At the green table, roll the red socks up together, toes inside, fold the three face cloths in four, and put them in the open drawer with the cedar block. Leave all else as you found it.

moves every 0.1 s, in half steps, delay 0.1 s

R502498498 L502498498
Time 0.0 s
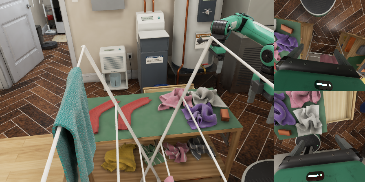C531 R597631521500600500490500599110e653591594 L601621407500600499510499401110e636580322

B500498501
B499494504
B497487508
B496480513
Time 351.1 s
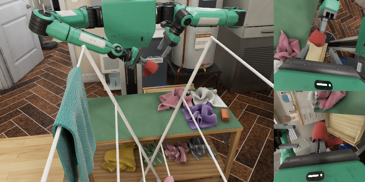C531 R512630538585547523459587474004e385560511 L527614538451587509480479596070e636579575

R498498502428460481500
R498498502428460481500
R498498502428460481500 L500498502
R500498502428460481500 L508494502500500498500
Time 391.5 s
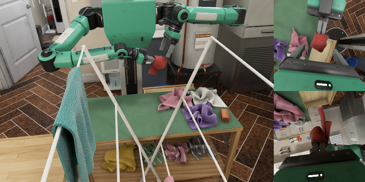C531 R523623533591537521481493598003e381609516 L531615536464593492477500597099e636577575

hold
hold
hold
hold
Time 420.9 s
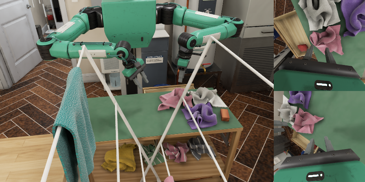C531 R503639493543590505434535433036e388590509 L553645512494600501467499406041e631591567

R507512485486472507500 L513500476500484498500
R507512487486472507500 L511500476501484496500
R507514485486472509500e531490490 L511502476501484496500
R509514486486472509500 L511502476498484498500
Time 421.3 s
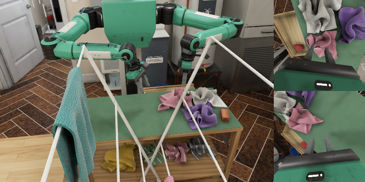C531 R505642489536593504449524417036e394589507 L556645506496600501479500402038e630591565

R509514486488470510500 L513502478498484498500
R509512487490470510503 L513502478500484498497
R509512486490472510500 L511504478500486498500
R509514486490472510500 L509506477499486496500
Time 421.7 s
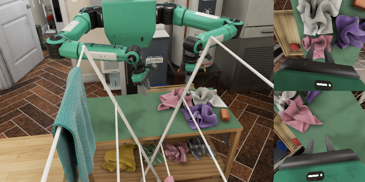C531 R507646486528596503467513406039e401588505 L559646501497600501491501400035e629591564

R511514486490470508500 L509506477499486496500
R511514486490470508500 L510506480500486498500
R511514486492470511500 L510508480500488498500
R511514486492470511500 L508510479498488498497
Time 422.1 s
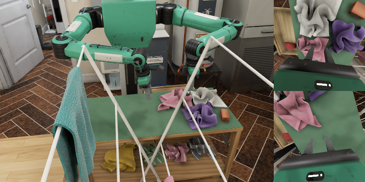C531 R510650482521598502489504401039e408588504 L562648496499600501501501400035e628592562

R513514486492470511500e540492496 L508510479498488498500
R511514488494472509500 L508508481500490498500
R506506493497482505500 L504504489500494500500
hold
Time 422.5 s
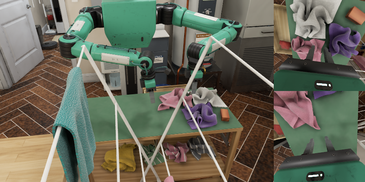C531 R513653479514599501508500400039e415587503 L564651491500600501508501400032e627593560

hold
R497498504
L498498502
hold
L496498501
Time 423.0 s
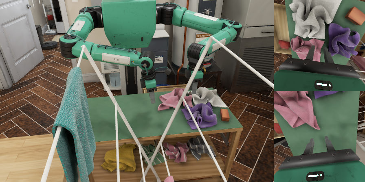C531 R513653479514599501508500400039e415586503 L564651491500600500508500400032e627593560

hold
hold
hold
R505504503499494496503 L495508493
R511510506500490490504 L493520484502500498497
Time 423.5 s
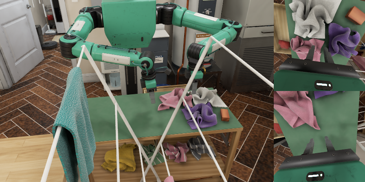C531 R513653479514599501509500400040e415587503 L564651491500600500508500400032e626594559

R511514506500488488500 L493526484504500499500
R509514504500488488500 L493524484
R511512506498490489500 L494522489502500500500
R513512507500490490500 L495522495502500500500e488506487
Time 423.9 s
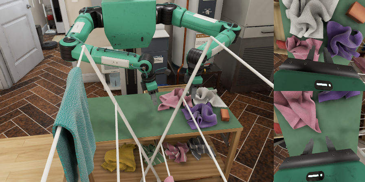C531 R516656480523597503518498402043e414591504 L562656487500600503508503400029e623596556

R511512506500490490500 L498522500502500500500e493502493
R509512504500492490500 L498522502502500500500e491508492
R507514506502492490500 L495522503504500501500
R507514504502492490500 L495520503
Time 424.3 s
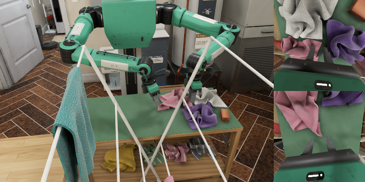C531 R519659481529595504524497403043e413595504 L562662487500600505508505400029e622597555

R507514504502494492500 L497520504502500498500
R509512504502494492500 L499518504502500498503
R507512504502494492500 L499514504
R505514505504494493500 L499512504
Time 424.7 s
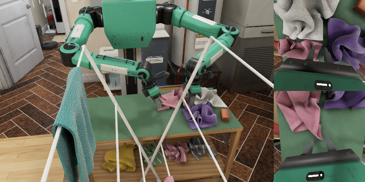C531 R521662481535593507529497404043e413599505 L562667487500600507508507401032e621599555

R505514505504494493500 L497510505
R505512505503494495500 L496508509500500500506
R505512505505496495500 L498506512
R504512503505496495500 L500504512
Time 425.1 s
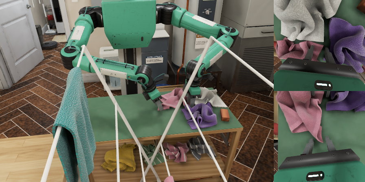C531 R522666482539591512533498406043e413603506 L562669488500600507508507401038e621600555

R502506502
hold
R498498502500500500500
hold
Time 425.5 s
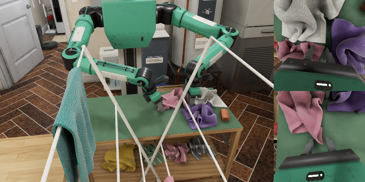C531 R523667482540591514534499406043e414605507 L562670489500600507508507401038e622600556

hold
R499500504 L498500502
L496502501
R499500504
R500500502 L498500502
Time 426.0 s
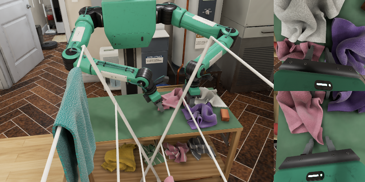C531 R523668482540591514534499406043e414605507 L562670489500600507508507401038e621601556

L498500502
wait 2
L498500502
R498498502500500500497
hold
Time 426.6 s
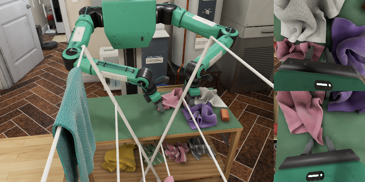C531 R523668482540591514534499406040e414605507 L562671489500600507508507401038e621601555

R498498502500500500495 L498502502500500500496
hold
hold
hold
R500498502500500500496 L498502502500498500496
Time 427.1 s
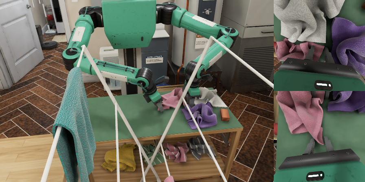C531 R523668482540591514534500406035e414605507 L562671489500600507508507401034e621601555

hold
hold
R498498502500500500495 L500502502498500500497
L500502502498500500497
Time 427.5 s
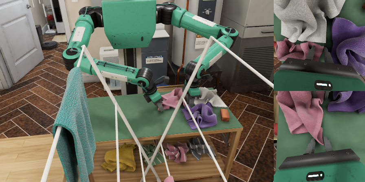C531 R523668482540591514534500406026e414605507 L561671489500600508509508401028e621601555

L498502502500500500497
hold
R498498502
R498498502500500500496 L498502500498500500497
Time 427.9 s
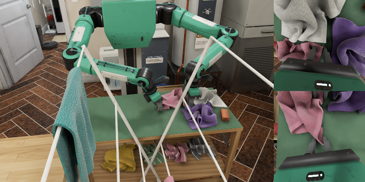C531 R523668482540591514534500406026e414605507 L561671490500600508508508401025e621601555

hold
hold
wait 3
R498498502500500500497 L500502500498500502497
R500498502500500500497
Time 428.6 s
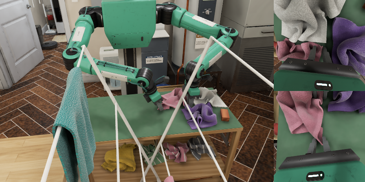C531 R523668482540591514534500406022e414605507 L561671490500600508508508401023e621601556

hold
hold
L498502498
hold
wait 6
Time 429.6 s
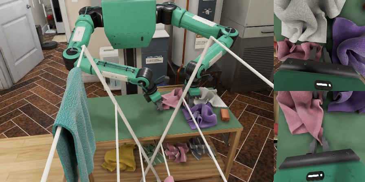C531 R523668483540591514534500406019e415605507 L561671490499600508508508401020e621601556

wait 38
R498498502500500498496 L500502500498500500495
hold
hold
L498502498
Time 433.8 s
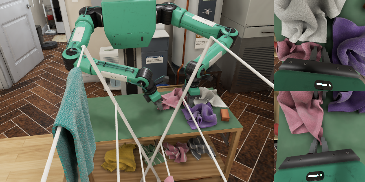C531 R523667483540590514534500406015e414605507 L561671490499600508508508401016e621601556

R500500502500500500497 L498502498498498500495
hold
hold
R498498500
R498498500498500500497 L500502500498500500497
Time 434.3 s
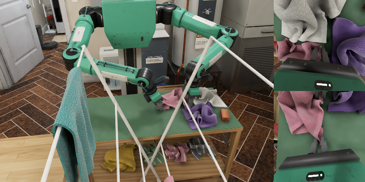C531 R524668483540590515534500406012e414605507 L561671490499600508509508401012e621601556

L500502500498500500505
hold
hold
R498498502500500500497 L498502498500500500505
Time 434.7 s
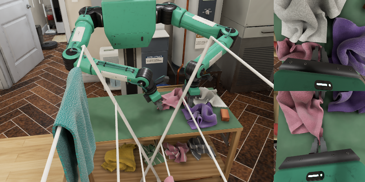C531 R523668483540590514534499406008e414605507 L561670490499600507509507401008e622601556

hold
R498498502500500500504
L500502500
R500500502500500500495 L500502500498500500490
